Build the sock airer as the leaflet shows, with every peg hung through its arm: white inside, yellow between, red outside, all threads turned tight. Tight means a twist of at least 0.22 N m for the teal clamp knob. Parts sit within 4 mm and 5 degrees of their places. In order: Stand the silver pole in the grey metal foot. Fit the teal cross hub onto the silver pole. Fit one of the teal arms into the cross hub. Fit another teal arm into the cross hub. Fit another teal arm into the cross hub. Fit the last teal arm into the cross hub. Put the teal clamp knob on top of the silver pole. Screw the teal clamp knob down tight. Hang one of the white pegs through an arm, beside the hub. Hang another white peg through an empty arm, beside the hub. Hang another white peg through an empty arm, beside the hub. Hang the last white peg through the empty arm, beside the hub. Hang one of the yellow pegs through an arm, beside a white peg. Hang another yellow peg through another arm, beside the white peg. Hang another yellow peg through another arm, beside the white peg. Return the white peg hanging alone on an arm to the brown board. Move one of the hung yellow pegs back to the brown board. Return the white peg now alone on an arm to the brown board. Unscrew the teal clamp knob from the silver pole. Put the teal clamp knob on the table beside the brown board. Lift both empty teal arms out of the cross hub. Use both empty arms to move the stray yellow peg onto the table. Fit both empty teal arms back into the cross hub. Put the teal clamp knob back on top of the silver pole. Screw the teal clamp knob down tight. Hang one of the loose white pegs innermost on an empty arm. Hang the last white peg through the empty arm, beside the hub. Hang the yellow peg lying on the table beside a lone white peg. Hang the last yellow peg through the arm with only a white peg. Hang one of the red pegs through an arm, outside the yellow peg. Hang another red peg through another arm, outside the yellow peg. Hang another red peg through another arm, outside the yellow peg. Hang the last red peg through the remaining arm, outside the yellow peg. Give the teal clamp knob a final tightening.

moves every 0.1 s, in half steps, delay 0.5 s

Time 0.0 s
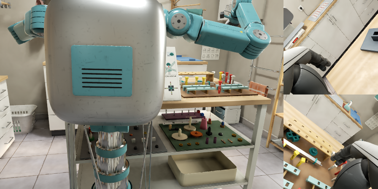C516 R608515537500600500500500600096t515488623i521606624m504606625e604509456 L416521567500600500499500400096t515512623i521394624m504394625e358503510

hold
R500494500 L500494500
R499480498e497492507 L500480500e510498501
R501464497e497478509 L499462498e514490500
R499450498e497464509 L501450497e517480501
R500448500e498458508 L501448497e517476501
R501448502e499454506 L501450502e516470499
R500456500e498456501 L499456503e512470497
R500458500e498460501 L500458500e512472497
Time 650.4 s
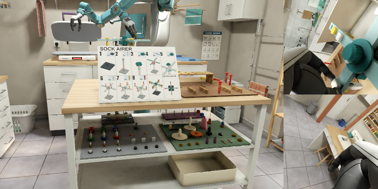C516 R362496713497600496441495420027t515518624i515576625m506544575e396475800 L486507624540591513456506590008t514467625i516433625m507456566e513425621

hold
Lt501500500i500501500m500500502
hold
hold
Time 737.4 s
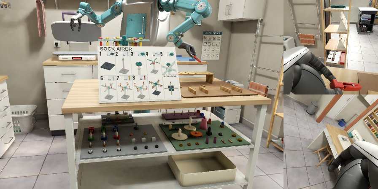C516 R362496713497600496441495420027t515518624i515576625m506544575e396475800 L592538644545578457428503430007t515469624i515439625m506455563e602459634

L395428486515456533500
L395426486512456535500
L396426488510456537500
L396428488506456537500
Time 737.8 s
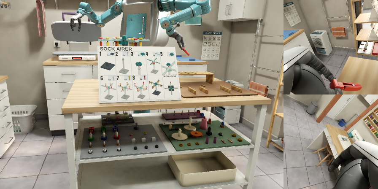C516 R362496713497600496441495420027t515518624i515576625m506544575e396475800 L570523642537591483452503412007t515469624i515439625m506455563e601454632

L396428488504454538500
L394432489501452540500
L395438491497448543500
L406454493495448542500
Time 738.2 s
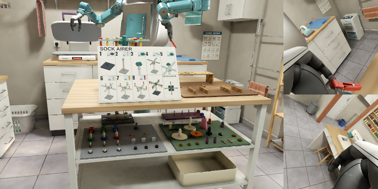C516 R362496713497600496441495420027t515518624i515576625m506544575e396475800 L548507640517599500481503402007t515469624i515439625m506455563e599451629

L422470492493452541500
L445490493492458534500
L462502494490466528500
L478508496492476520500
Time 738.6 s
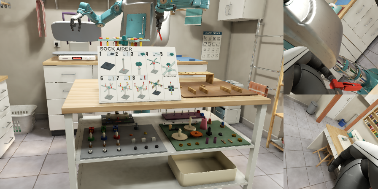C516 R362496713497600496441495420027t515518624i515576625m506544575e396475800 L525493638489599502513503401007t515469624i515439625m506455563e598449628

L488508496496484512500
hold
L497502499499498503500
hold
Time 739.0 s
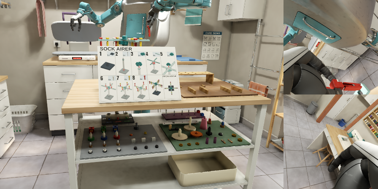C516 R362496713497600496441495420027t515518624i515576625m506544575e396475800 L510488636466594489542505410007t515469624i515439625m506455563e602446632

hold
hold
L502508499500502500500
L504516499t502490498
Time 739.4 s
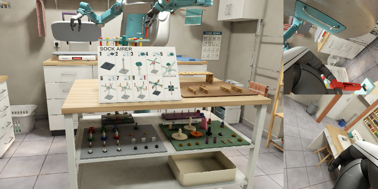C516 R362496713497600496441495420027t515518624i515576625m506544575e396475800 L508489635461590483550506414007t515469624i515439625m506455563e605444636

L503518501498502501500
L500514500
L500512500
L500510500
hold
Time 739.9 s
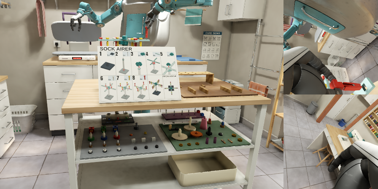C516 R362496713497600496441495420027t515518624i515576625m506544575e396475800 L508491635460590483550506413007t515469624i515439625m506455563e605444636

hold
L500500500
hold
hold
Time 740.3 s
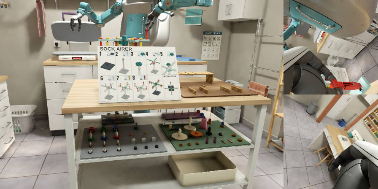C516 R362496713497600496441495420027t515518624i515576625m506544575e396475800 L508494635460590483549505413007t516469624i515439625m506455563e605444636

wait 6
L500518500500502500500
L501538497
L501552497500502500500
L502554499
L500544500500502500500
L500530500
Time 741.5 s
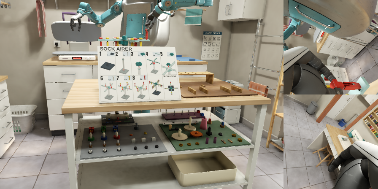C516 R362496713497600496441495420027t515518624i515576625m506544575e396475800 L508494635460590483549505413007t516469624i515439625m506455563e605444636

hold
L500504500
Lt500490497
hold
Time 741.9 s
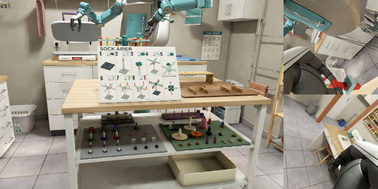C516 R362496713497600496441495420027t515518624i515576625m506544575e396475800 L508505635460590483548505412007t516469624i515439625m506455563e604446635

hold
Lt500495499i501506499
Lt501500500i500501500
Lt501501500i500499500
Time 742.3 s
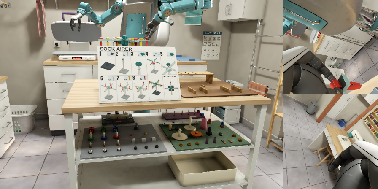C516 R362496713497600496441495420027t515518624i515576625m506544575e396475800 L508508635459590484547505412007t516469624i515439625m506455563e604447634

Lt501502500i500499500
Lt500502500i500498500
Lt500503500i500497500
Lt500505500i500494500m500501504
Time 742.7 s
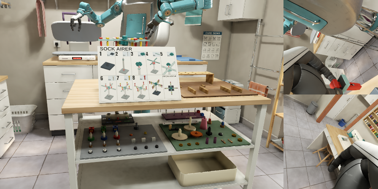C516 R362496713497600496441495420027t515518624i515576625m506544575e396475800 L508508635459590484547505412007t515469624i515438626m506455563e604447634

hold
Lt500503500m500501508
Lm500501507
Lm500500506
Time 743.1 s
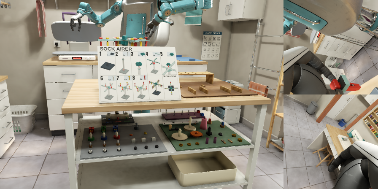C516 R362496713497600496441495420027t515518624i515576625m506544575e396475800 L508508635459590484547505412011t516472625i515436626m506455563e604447634

Lm500500502
Lm500500502
Lm500500502
hold
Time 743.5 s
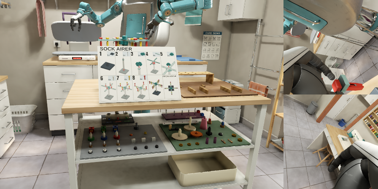C516 R362496713497600496441495420027t515518624i515576625m506544575e396475800 L508508635459590484547505412017t516476625i515431626m506457569e604447634

hold
L503486501t500504500i500495500
L502468499t500507500i500493500
L493448497502498496500
L479440490504494492500
L446456473508486483500e443526444
L412480455512478475500
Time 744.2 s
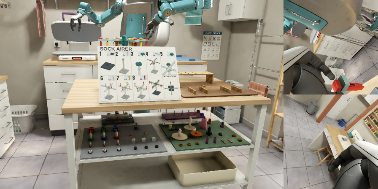C516 R362496713497600496441495420027t515518624i515576625m506544575e396475800 L508508635459590484547505412017t516476625i515431626m507457574e604447634

L395498448514474471500
L395508450517472472500
L405510455517472474500
L420512460514476478500
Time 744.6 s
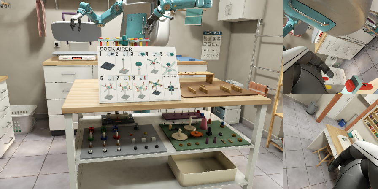C516 R362496713497600496441495420027t515518624i515576625m506544575e396475800 L507498634462591484549505413027t515482625i515424626m507457574e603447633

L436512466512480482500
L449508474509484489500e438500486
L463506481507490493500e458496492
L478504488504494495500
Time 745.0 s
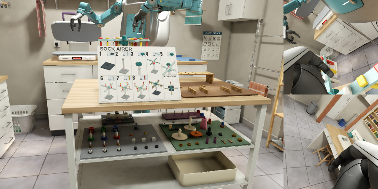C516 R362496713497600496441495420027t515518624i515576625m506544575e396475800 L488497625483598489564503423028t515483625i515424626m507457574e579455617

L489504495
L496500498500498500500
hold
hold
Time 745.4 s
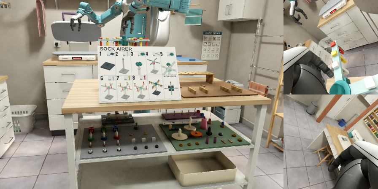C516 R362496713497600496441495420027t515518624i515576625m506544575e396475800 L474499618498600498575500434028t515483625i515424626m507457574e561457611

hold
L500510500
L500522500
L499528498
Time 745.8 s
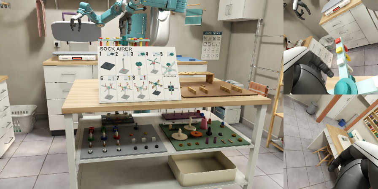C516 R362496713497600496441495420027t515518624i515576625m506544575e396475800 L471499616500600500577500436028t515483625i515424626m507457574e557457610

L499530498
L499524498
L500516500
L500508500
hold
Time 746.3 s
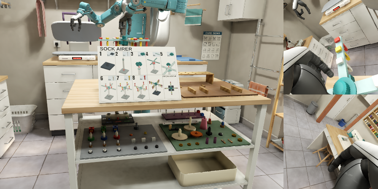C516 R362496713497600496441495420027t515518624i515576625m506544575e396475800 L471501616500600500577500436028t515483625i515424626m507457574e557458611

hold
Lt500496500i500504500
Lt500494500i500506500
Lt500494500i500506500
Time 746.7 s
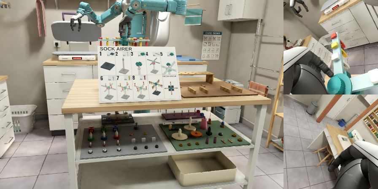C516 R362496713497600496441495420027t515518624i515576625m506544575e396475800 L471506616500600500577500436028t515483625i515424626m507457574e557460611

Lt500495500i500507500
Lt500495500i500501500
Lt499500500i500503500
Lt500496499i500506498m500500499
Lt500492498i501511497m500500497
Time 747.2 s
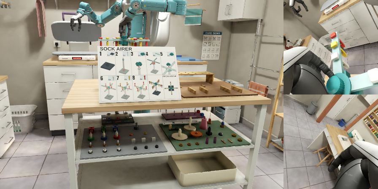C516 R362496713497600496441495420027t515518624i515576625m506544575e396475800 L471506616500600500577500436023t516480625i515427626m507457574e557460611

Lt501491498i501511498
Lt500490498i501510498m500500497
Lt500489498i501510498m500500497
Lm500500497
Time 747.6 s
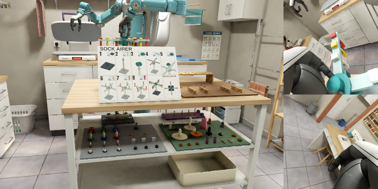C516 R362496713497600496441495420027t515518624i515576625m506544575e396475800 L471506616500600500577500436017t515475625i515430626m507457574e557460611

Lt501489498m500500497
hold
L500500500500498500500m500500497
L500500500500496500500
L500500500500496500500m500500497
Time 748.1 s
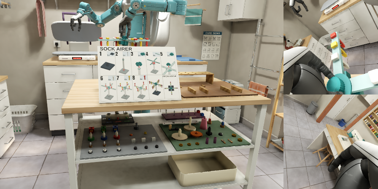C516 R362496713497600496441495420027t515518624i515576625m506544575e396475800 L471506616500600500577500436015t515475624i515434625m507457571e557460611

hold
hold
L500500500500498500500m500499498
hold
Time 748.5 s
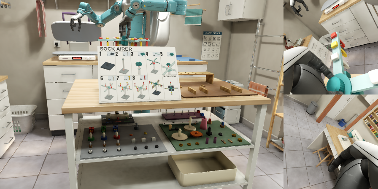C516 R362496713497600496441495420027t515518624i515576625m506544575e396475800 L471506616500600500578500437015t515475624i515433625m507457567e557460611

hold
hold
Lt501492498i501508498
Lt500497499i500503499
Lt500501500i500499500
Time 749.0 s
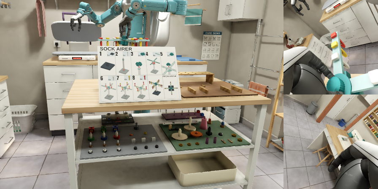C516 R362496713497600496441495420027t515518624i515576625m506544575e396475800 L471506616500600500579500438015t515475624i515433625m507456564e557460611

Lt500501500i500499500
Lt500502500i500498500
Lt500502500i500498500
Lt500505500i500494500m500500502
Lt500506500i500493500m500501506
Lm500502507
Lm500501507
Lm499500506
hold
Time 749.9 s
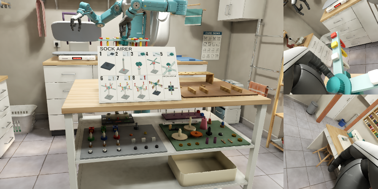C516 R362496713497600496441495420027t515518624i515576625m506544575e396475800 L471506616500600500579500439020t515478624i515430625m507456563e557460611

hold
hold
L500486500
L503468501500498500500t500502500i500498500
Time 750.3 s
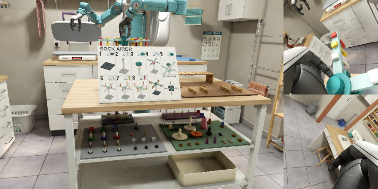C516 R362496713497600496441495420027t515518624i515576625m506544575e396475800 L471506616500600500579500439027t515483624i515424625m507457571e557460611

L511444498500490500500t500508500i500492500
L524428496500480500500t500512500i500488500
L540412492500466500500
L554406488500454500500e571450513
L563404487500448500500
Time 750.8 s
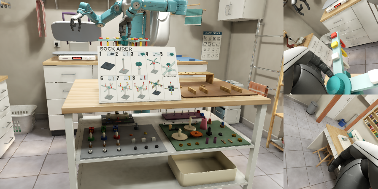C516 R362496713497600496441495420027t515518624i515576625m506544575e396475800 L471506616500600500579500439028t515483624i515424625m506457574e557460611

L569408485500444500500
L575422483502440499500
L582438482502438499500
L580462483500442500500
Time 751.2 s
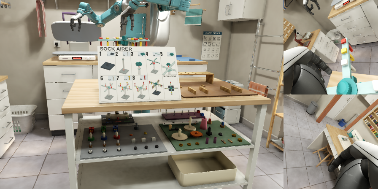C516 R362496713497600496441495420027t515518624i515576625m506544575e396475800 L475491615500600500587500451043t514493624i515413626m506457574e564454611

L574482484500450500500
L563500487502458499500
L550508488502468499500
L535510491500478500500
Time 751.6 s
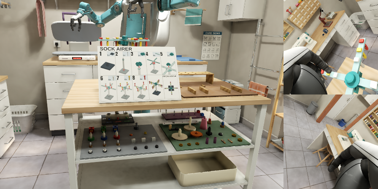C516 R362496713497600496441495420027t515518624i515576625m506544575e396475800 L490472612500600499599500489046t515495624i515411625m506457574e581445617

L523508494500486500500
L512506497
L504502499
hold
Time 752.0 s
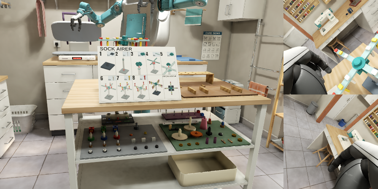C516 R362496713497600496441495420027t515518624i515576625m506544575e396475800 L505467609500600500596500527046t515495624i515411625m506457574e596443626

L498500501500500500500
hold
hold
hold
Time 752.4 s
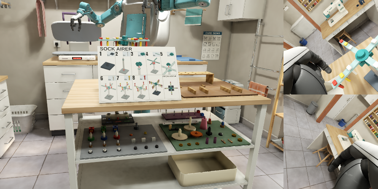C516 R362496713497600496441495420027t515518624i515576625m506544575e396475800 L511469607500600500593500538046t515495624i515411625m506457574e601443631

hold
hold
hold
hold
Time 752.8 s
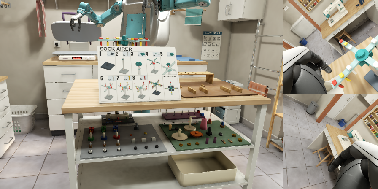C516 R362496713497600496441495420027t515518624i515576625m506544575e396475800 L511469607500600500593500538046t515495624i515411625m506457574e601443631

hold
hold
hold
hold
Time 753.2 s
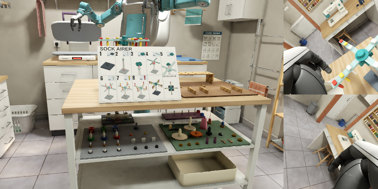C516 R362496713497600496441495420027t515518624i515576625m506544575e396475800 L511469607500600500593500538046t515495624i515411625m506457574e601443631

done
